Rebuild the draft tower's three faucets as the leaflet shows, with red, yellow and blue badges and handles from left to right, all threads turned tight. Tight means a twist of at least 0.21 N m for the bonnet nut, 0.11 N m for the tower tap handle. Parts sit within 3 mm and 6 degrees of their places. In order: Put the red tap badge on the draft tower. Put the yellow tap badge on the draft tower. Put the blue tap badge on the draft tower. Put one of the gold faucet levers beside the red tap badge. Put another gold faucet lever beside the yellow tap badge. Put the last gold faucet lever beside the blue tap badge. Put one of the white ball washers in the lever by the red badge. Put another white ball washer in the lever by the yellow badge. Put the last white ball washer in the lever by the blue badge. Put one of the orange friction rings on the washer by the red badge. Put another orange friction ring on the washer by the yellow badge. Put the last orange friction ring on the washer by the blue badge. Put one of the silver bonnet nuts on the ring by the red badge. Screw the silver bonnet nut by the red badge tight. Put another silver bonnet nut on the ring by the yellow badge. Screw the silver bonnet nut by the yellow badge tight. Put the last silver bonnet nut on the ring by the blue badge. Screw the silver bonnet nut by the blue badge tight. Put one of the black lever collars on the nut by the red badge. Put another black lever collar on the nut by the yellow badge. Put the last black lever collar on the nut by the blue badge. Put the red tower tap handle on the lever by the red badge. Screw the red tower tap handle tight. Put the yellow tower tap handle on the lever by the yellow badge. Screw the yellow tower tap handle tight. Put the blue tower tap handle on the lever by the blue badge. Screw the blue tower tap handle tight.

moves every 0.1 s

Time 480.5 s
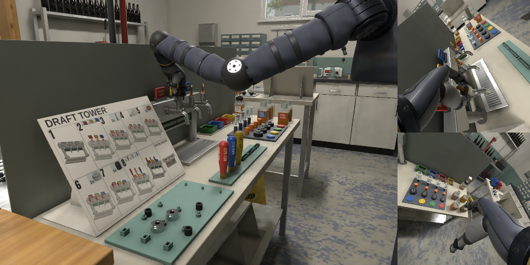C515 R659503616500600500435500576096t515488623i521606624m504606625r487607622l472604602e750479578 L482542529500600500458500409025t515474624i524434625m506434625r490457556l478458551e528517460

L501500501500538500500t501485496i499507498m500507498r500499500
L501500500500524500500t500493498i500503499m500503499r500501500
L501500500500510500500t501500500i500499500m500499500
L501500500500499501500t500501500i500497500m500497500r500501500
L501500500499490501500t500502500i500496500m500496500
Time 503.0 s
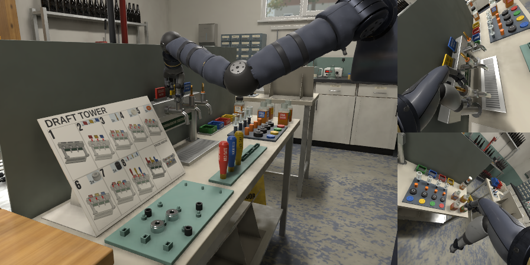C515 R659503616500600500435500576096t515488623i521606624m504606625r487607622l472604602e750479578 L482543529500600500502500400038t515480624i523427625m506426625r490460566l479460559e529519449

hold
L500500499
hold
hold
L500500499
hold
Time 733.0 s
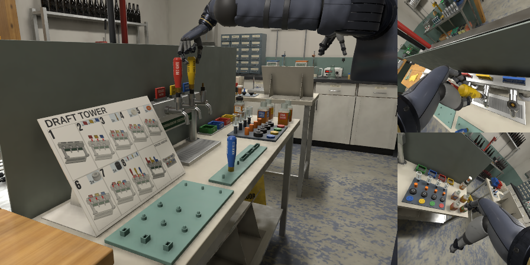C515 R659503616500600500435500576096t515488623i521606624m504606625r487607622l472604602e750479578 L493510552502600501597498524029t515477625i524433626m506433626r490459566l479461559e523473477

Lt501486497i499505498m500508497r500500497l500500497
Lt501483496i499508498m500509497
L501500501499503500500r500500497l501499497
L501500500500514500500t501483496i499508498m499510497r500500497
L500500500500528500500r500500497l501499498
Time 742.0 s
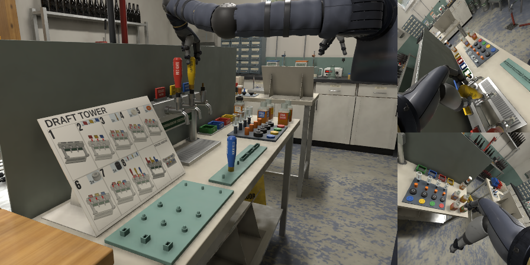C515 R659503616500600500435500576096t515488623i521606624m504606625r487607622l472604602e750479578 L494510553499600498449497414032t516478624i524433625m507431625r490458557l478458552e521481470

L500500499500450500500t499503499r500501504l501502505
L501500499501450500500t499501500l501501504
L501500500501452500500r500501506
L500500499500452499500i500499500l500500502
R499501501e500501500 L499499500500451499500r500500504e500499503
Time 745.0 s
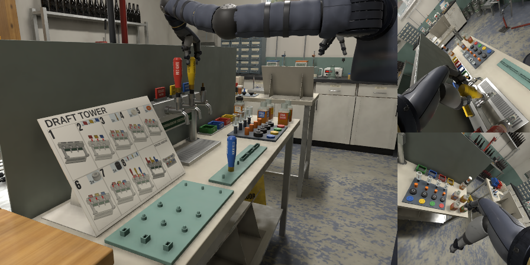C515 R659503616500600500435500576096t515488623i521606624m504606625r487607622l472604602e750479578 L494510553499600499441498419027t516476625i524434625m506433626r490459557l478459552e522481475

L500501501499462500500t500501500i500496500m500496500
L500501499499451500500t500501499i500495500m500495500
L500500499500449500500t500503499i500496500m500495500r500500503l501502503e495500462
L500499499500449500500i500497500m500497500r500500504l500501503
L501499500500449500500r500501504l500500503
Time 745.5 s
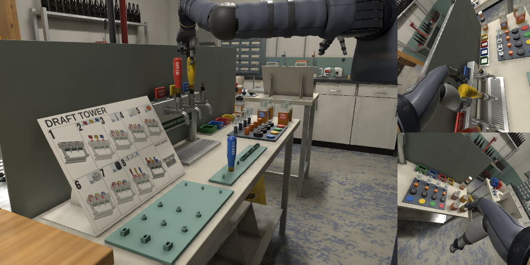C515 R659503616500600500435500576096t515488623i521606624m504606625r487607622l472604602e750479578 L494510552501600497519497402038t515480624i524428625m506427626r490460560l478460554e519482457

R500501501 L500500500500448500500t501500500r500501503l500500503e500501500
L499500499500446500500t500499500r500500502l500500503
L499500499500444500500t500495500i500505500m500506500r500499504l501501504
R499499500 L499499500500443501500
L500500500499443501500t500496500i500505500m500506500
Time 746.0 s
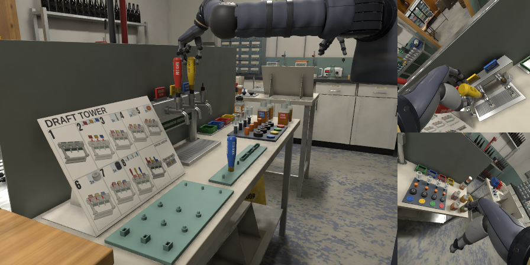C515 R659503616500600500435500576096t515488623i521606624m504606625r487607622l472604602e749479579 L494510552503600500593498462031t515477624i524431625m506431626r490460566l479461560e520481464

R501500500 L501500501499444500500t500497500i500505500m500506500
L502500501499454500500t500500501i500505500m500506500
L502500500499475500500t501498500i500501500m500502499
Lt501491498i499503499m500506497r500500498l500500498e502495506
Lt501485496i499506498m500509496r500500497l500500497
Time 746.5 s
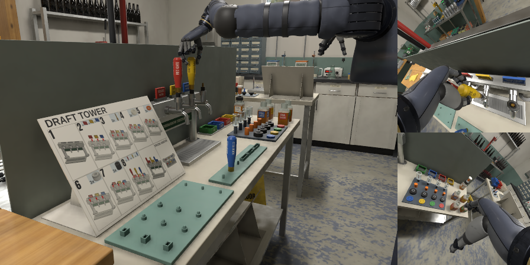C515 R659503616500600500435500576096t515488623i521606624m504606625r487607622l472604602e750479578 L493510553501600501597498524027t515476625i524434626m506433626r490460566l479461560e524480479

Lt501485496i499508497m499510496l501500497
Lt501484496i499510497m499512496r500500497l501500497
L501500499499511499500t502476492i498513496m499515494r500500497
R501500500 L501499499499533499500t503467487i497518494m499520492r500500497l500500498
L501499499500551499500t503468488i497516495m499518492r500500497l500500498
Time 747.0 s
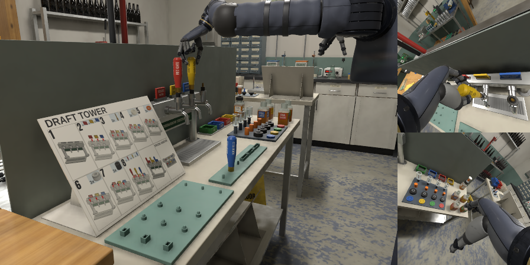C515 R659503616500600500435500576096t515488623i521606624m504606625r487607622l472604602e750479578 L494510553502600500600498503023t516473624i524436625m506434626r491460561l479461555e522480474

L501500499500558499500t502468487i497517494m500519492l500500498
L501500499500558499500t502466486i497518494r500499497l500499498e494505460
L501500500501556499500l500499498
L501499500501553499500
L500499500501550500500r499499499l500499499
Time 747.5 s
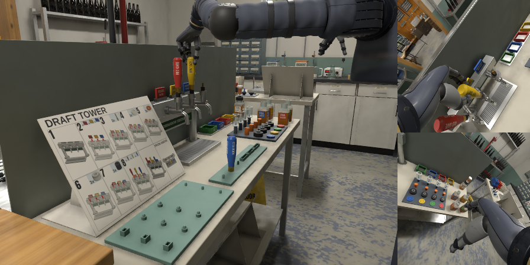C515 R659503616500600500435500576096t515488623i521606624m504606625r487607622l472604602e750479578 L494510553502600498562497421023t515473624i524436625m506434626r491459557l479460552e519483457

L500499500501546500500
L500499500501541499500
L500499501500535499500m499519491r500499499l500499499
L500499501500529500500
L501499501500525500500t500467487i498516494m499517492r500499499
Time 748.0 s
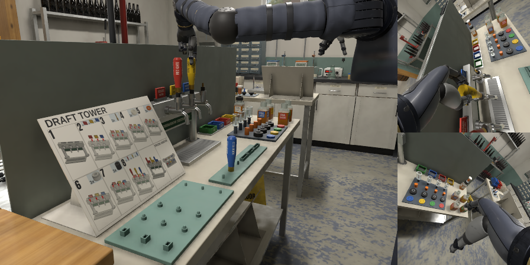C515 R659503616500600500435500576096t515488623i521606624m504606625r487607622l472604602e750479578 L494510552500600497491497400023t517474624i524436625m506435626r490458556l478458551e520485462

L501499501501521500500t499465485i498517493m499518492e502496515
L501499500501519499500
L501499500500517500500
L501499501500515500500
L501499501500513500500t496466486i497517494
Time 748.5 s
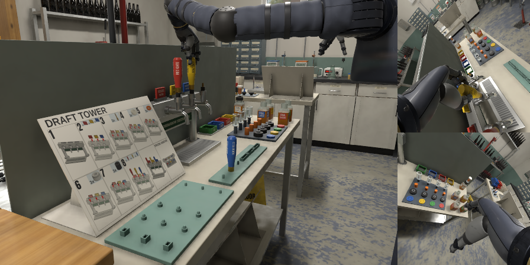C515 R659503616500600500435500576096t515488623i521606624m504606625r487607622l472604602e750479578 L494510552499600498455498411022t519473624i524436625m504436625r490457556l478458551e521483470

L501499501500511500500
L501499501500509500500
L501499501500507500500t493466485
L501499501500505500500
hold
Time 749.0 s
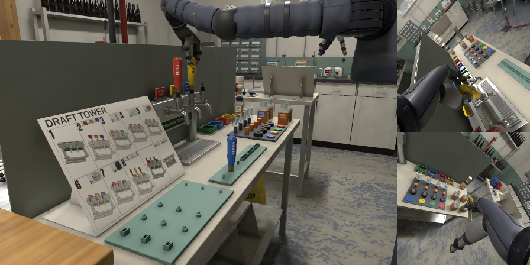C515 R659503616500600500435500576096t515488623i521606624m504606625r487607622l472604602e750479578 L494510552499600498443498418021t521473624i524437625m504437625r490457556l478458551e522482475

Lt491466485i497516494m502516492
hold
Lt496478493i498511497m501511496
Lt498494499i500503499m499503499
Lt500501500i500499500m499499500
Lt499502500i500498500m499498500
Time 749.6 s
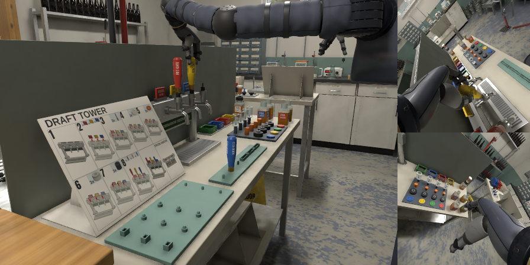C515 R659503616500600500435500576096t515488623i521606624m504606625r487607622l472604602e750479578 L494510553499600499442498418023t522474625i524436625m504436626r490457556l478458551e522482475

Lt499502499i500496500m499496500
Lt498503499i500494500m500494500r500500501l500500501
Lt495508500i500491501m501490500r500500503l500502504
Lt494508500i500492500m502492499r500503505l500501503
Lt495504500r500502506l500501504
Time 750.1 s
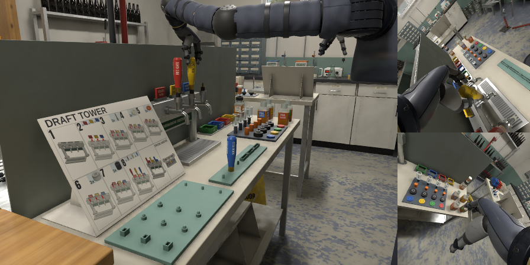C515 R659503616500600500435500576096t515488623i521606624m504606625r487607622l472604602e750479578 L494510553499600498442498419043t517483624i524426626m504425625r490458559l478459554e522482475

Lt498500500i499498500m502498500r500501503l500500503
L499498499t499498500r500500502l501502505
L499490499r500500502
L500483499
L503479497r500500502
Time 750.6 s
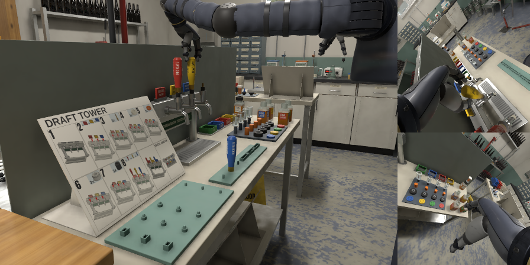C515 R659503616500600500435500576096t515488623i521606624m504606625r487607622l472604602e750479578 L494506553499600498442498418044t515483624i523424625m506423625r490460564l479461559e522480476

L507481491r500500502
L513487478e492501470
R500499499 L519498466
L523513458
L525525456
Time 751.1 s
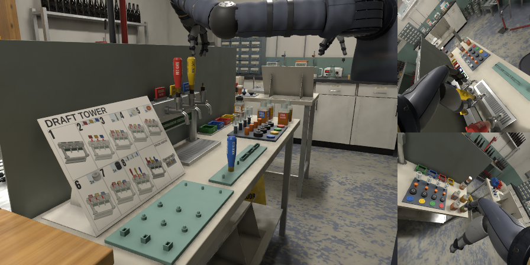C515 R659503616500600500435500576096t515488623i521606624m504606625r487607622l472604602e750479578 L502503540498600498442498418044t515483624i523424625m506423625r490460566l479461559e519483458

L524533459499498499500
L523537462499495499500
L522539464500488499500
L521541465501481500500e516500435
L520542465501475500500e520490437
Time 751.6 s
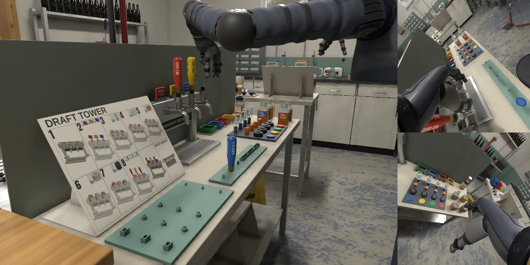C515 R659503616500600500435500576096t515488623i521606624m504606625r487607622l472604602e750479578 L513520522499600498453497412044t515483624i523424626m506423625r490460566l479461559e523489426

L519542466501471499500
L518542469501469499500
L518543471501469500500
L518544472501470500500
L517543473501472500500
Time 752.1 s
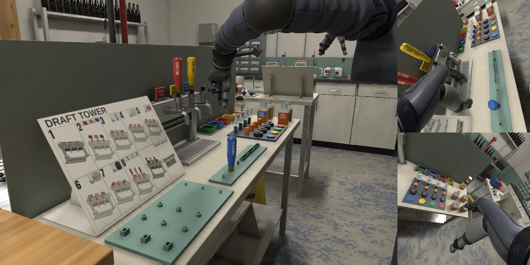C515 R659503616500600500435500576096t515488623i521606624m504606625r487607622l472604602e750479578 L522543504499600499506499400044t515483624i523424626m506423625r490460566l479461559e535481402

L515542475501476500500
L512538479501481500500
L509530486501488499500
L505521492500494500500
L502511497
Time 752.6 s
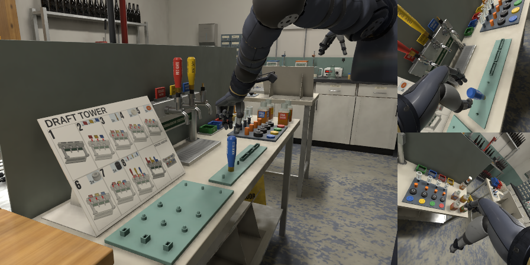C515 R659503616500600500435500576096t515488623i521606624m504606625r487607622l472604602e750479578 L529563494501600500539500408044t515483624i523424626m506423625r490460566l479461559e537479399

hold
L499500500
hold
L499501500
L498506500500499500500
L498511500
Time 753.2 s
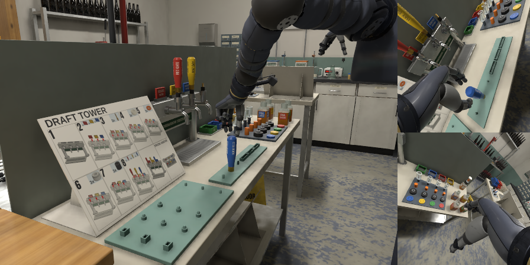C515 R659503616500600500435500576096t515488623i521606624m504606625r487607622l472604602e750479578 L529566493500600500540500408044t515483624i523424626m506423625r490460566l479461559e537480399

L498514501
L499514500
L500514500
L500512500
L500510500
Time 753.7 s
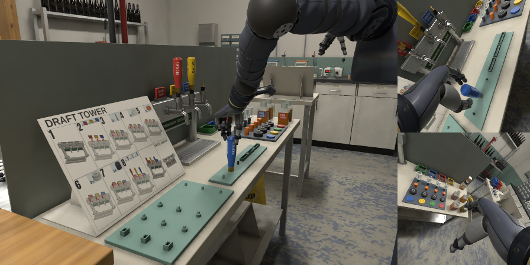C515 R659503616500600500435500576096t515488623i521606624m504606625r487607622l472604602e750479578 L529573493500600500540500409044t515483624i523424626m506423625r490460566l479461559e535484402

L500507500
hold
hold
Li500501500m500501500
Lt500495500i500505500m500505500
Li500505500m500505500
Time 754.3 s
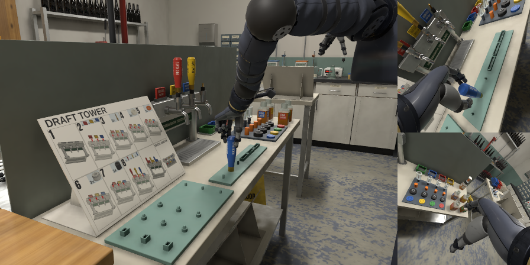C515 R659503616500600500435500576096t515488623i521606624m504606625r487607622l472604602e750479578 L529575493500600500540500409043t515482624i523425626m506424625r490460566l479461559e535485402

Li500505500m500505500
Lt500497500i500505500m500505500
Lt500497500i500505500m500505500
Lt500497500i500505500m500505500
Lt500496500i500506500m500505500
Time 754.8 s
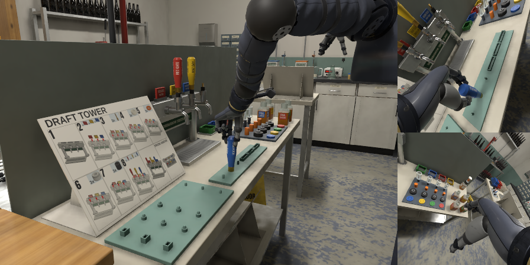C515 R659503616500600500435500576096t515488623i521606624m504606625r487607622l472604602e750479578 L529575493500600500540500409028t515477624i524433626m506433625r490460566l479461559e535485402

Lt500501500i500501500m500505500
Lt500497499i500503499m500501499
Lt501489498i499505498m500503498r500500498l500499499
Lt501483496i499507498m500505497r500500497l501500497
Lt501487497i499506498m500505498r500500497l501499497
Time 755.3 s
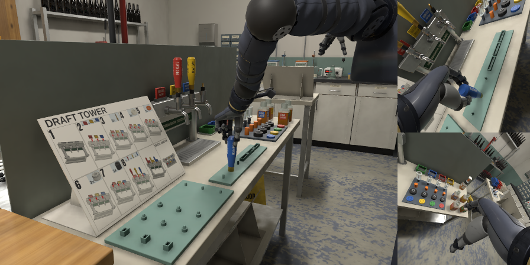C515 R659503616500600500435500576096t515488623i521606624m504606625r487607622l472604602e750479578 L528575493500600500540500409025t515476624i524435625m506436625r490460564l479461558e535485402

Lt501487497i499507498r500500497
Lr500500497l501500498
Lm500506498r500500497l500500498
Lt501487497i499508498r500500497l500500498
Lt501486497r500499497l500500498
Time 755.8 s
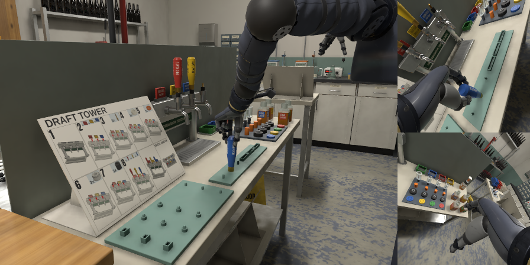C515 R659503616500600500435500576096t515488623i521606624m504606625r487607622l472604602e750479578 L528575493500600500540500409025t515475624i524435625m507436625r490460559l479460554e535485402

Ll500499498
Ll500499498
L500499500t501485497r499499499
Lm499507498l500499499
Lt502485496i499509498r500499499
hold
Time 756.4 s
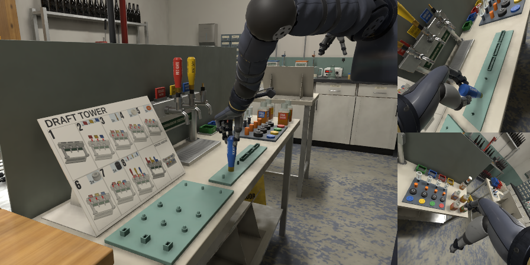C515 R659503616500600500435500576096t515488623i521606624m504606625r487607622l472604602e750479578 L528575493500600500540500409025t515475624i524435626m506436625r490458557l478459551e535485402

Lt502484496m500507497r500499499
L500499500i498510497
L500495500t501483496
L500491500
L500489500
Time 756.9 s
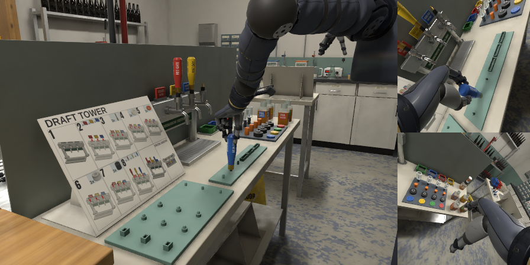C515 R659503616500600500435500576096t515488623i521606624m504606625r487607622l472604602e750479578 L528572493500600500540500409025t515475624i524435626m506436625r490457556l478458551e536484402

L500488500
L500487501
L499485504500499500500
L497478512500496500500
L494470521500491500500
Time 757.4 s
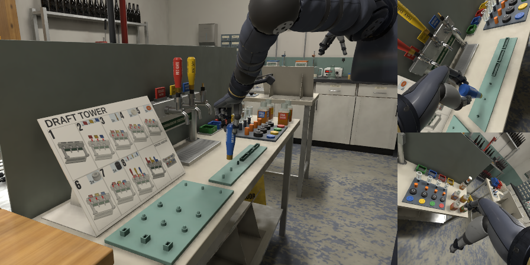C515 R659503616500600500435500576096t515488623i521606624m504606625r487607622l472604602e750479578 L528564496500600500543500410025t515475624i524435626m506436625r490457556l478458551e536481401

L492464530500486500500
L491460535500482500500
L490459538500479500500
L489460539500476500500e478521546
L488461540500474500500e477518556
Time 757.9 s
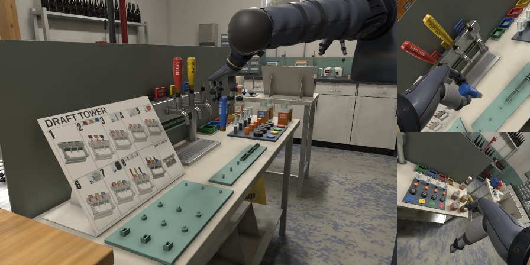C515 R659503616500600500435500576096t515488623i521606624m504606625r487607622l472604602e750479578 L523544514500600500571500429024t515475624i524435626m506436625r490457556l478458551e528491416

L489461541499473500500
L489462542499472500500
L489463543500471501500
L488464543500471501500
L488465544499472501500e499484572
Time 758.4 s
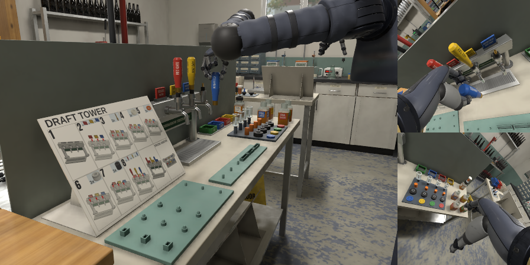C515 R659503616500600500435500576096t515488623i521606624m504606625r487607622l472604602e750479578 L516522538501600501598499479024t515475624i524435626m506436625r490457556l478458551e520495453

L488467545499473500500e503466567
L488468545499474501500e509457564
Re500499500 L488470546500476501500e516455559
L488473547500479501500e523454558
L487478546500482501500e529459554
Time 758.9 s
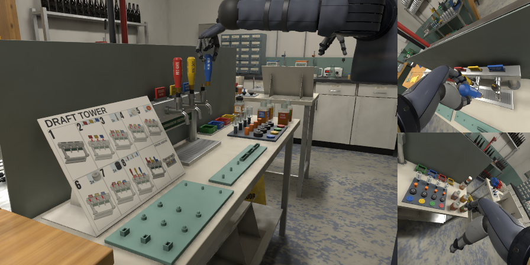C515 R659503616500600500435500576096t515488623i521606624m504606625r487607622l472604602e750479578 L510506563501600499597500523024t515475624i524435626m506436625r490457556l478458551e527474487

L487484542501486501500e532472550
L490493533501492501500e528486539
L493501521501496500500
L496502510
L498502502
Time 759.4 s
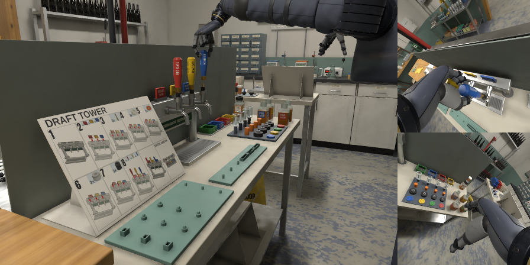C515 R659503616500600500435500576096t515488623i521606624m504606625r487607622l472604602e750479578 L506504576501600500594499534024t515475624i524435626m506436625r490457556l478458551e540466505

L499501499500501501500
hold
L500501499
L498504499501500500500
L497506498502500499500
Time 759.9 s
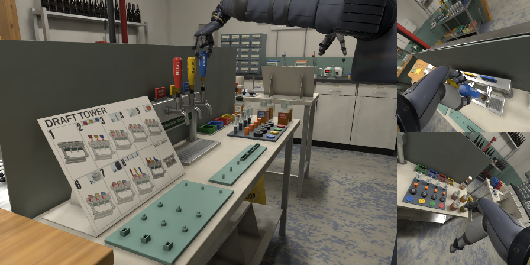C515 R659503616500600500435500576096t515488623i521606624m504606625r487607622l472604602e750479578 L506505576500600500594500533024t515475624i524435626m506436625r490457556l478458551e539467504

L498507498
L499507499
L500506500
L500506500
L500506500
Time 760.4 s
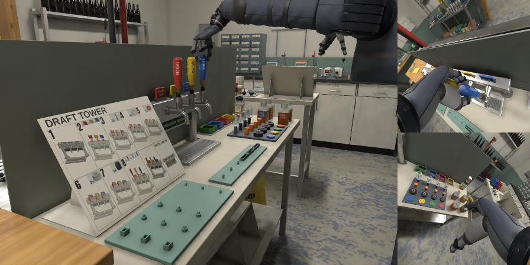C515 R659503616500600500435500576096t515488623i521606624m504606625r487607622l472604602e750479578 L505508575501600502594499533024t515475624i524435626m506436625r490457556l478458551e538469503

L500505500
hold
L500502499
hold
hold
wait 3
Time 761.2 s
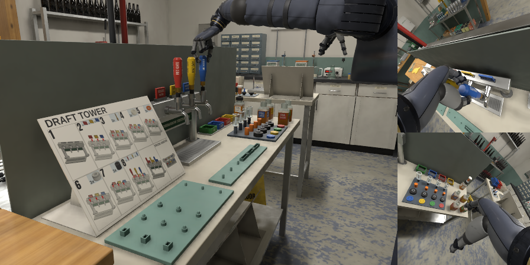C515 R659503616500600500435500576096t515488623i521606624m504606625r487607622l472604602e750479578 L505509575501600502594499533024t515475624i524435626m506436625r490457556l478458551e537470503

L500502500500513500500
L499502500500528500500
L499502500500541500500e476500464
L499502500500548499500
L499502500500552499500
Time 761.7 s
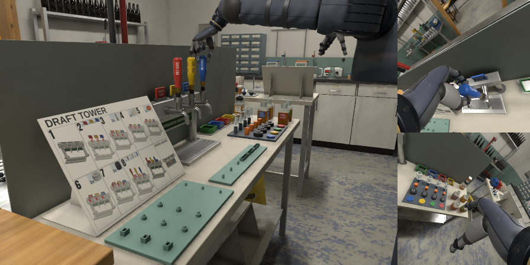C515 R659503616500600500435500576096t515488623i521606624m504606625r487607622l472604602e750479578 L505509575502600501598499481024t515475624i524435626m506436625r490457556l478458551e529470489

L499502501500553500500
L500502501500553500500t501483495m500506498e487510467
L500502500501553500500
L500502500501551499500
L500502500501549499500
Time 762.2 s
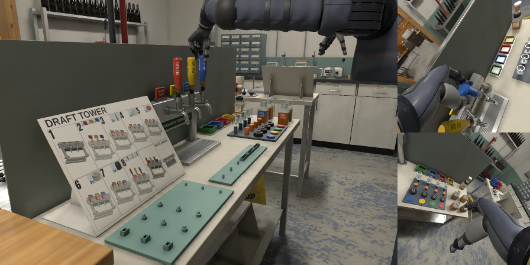C515 R659503616500600500435500576096t515488623i521606624m504606625r487607622l472604602e750479578 L505509576502600499549498413024t516474624i524435626m506436625r490457556l478458551e522476476

L500502501500548500500
L500502501500548500500
L500502500501545500500
L500502500501539500500t500484496m500506498
L500502500500527500500t500492498i499505498m500503499
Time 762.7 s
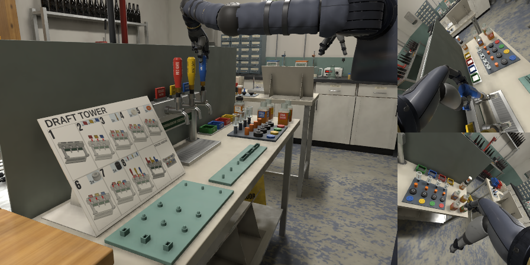C515 R659503616500600500435500576096t515488623i521606624m504606625r487607622l472604602e750479578 L505509576501600499462499408024t516474624i524435626m506436625r490457556l478458551e527478487

L500502500499513500500t500501500i500499500m500499500
L500502500500501500500t500502500i500498500m500498500
L499502499500493500500t500502500i500497500m500497500
L499501499500480500500t500503500i500496500m500496500e489503477
L499499499500465500500t500505500i500493500m500493500r500501502l500501501
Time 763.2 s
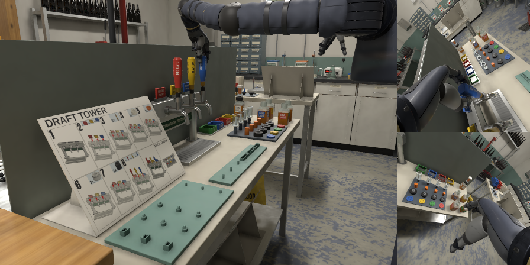C515 R659503616500600500435500576096t515488623i521606624m504606625r487607622l472604602e750479578 L505510576501600498464498407031t515478624i524431626m506432625r490457556l478458551e527478487

L500499499500456500500t500502500i500495500r500501504l501503503
L501498499501454500500r500503505l501502505
L501499500501454499500r500501506l500501503
L500499500500452499500l500500502
L500500500500449500500r500499503l500500502
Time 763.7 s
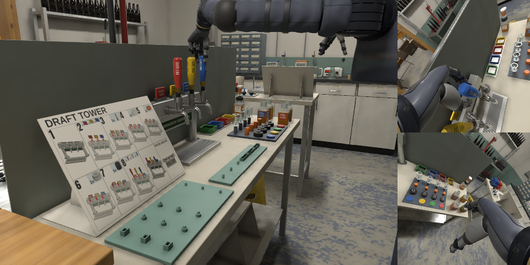C515 R659503616500600500435500576096t515488623i521606624m504606625r487607622l472604602e750479578 L505510576502600499545498411039t515480624i524426626m506427625r490460563l478461556e522476476

L500499500500446500500i500501500r500500502
L500499500500445500500t500498500i500503500m500502500r500500502l501500503
L501498500500445500500t500496500i500506500m500505500
L501500500499445500500i500506500
L501500500499449500500t500496500i500506500m500505500
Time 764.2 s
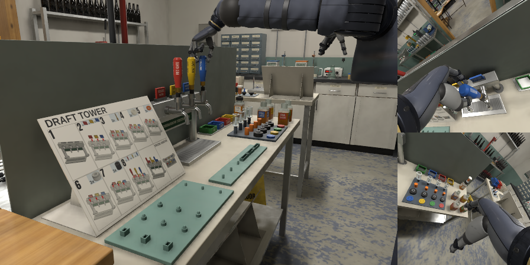C515 R659503616500600500435500576096t515488623i521606624m504606625r487607622l472604602e750479578 L505509576502600502599499489032t515478624i524432626m506431625r490460566l479461559e529472491

L501500500499456500500t500501500i500506500m500505500
L501500499499471500500i500506500m500505500
Li500501500m500505500
L500500498499507499500t500495499i499503499m500502499
L501500499499523499500t501488498i499506498m500504498r500500498l500500498e486498481
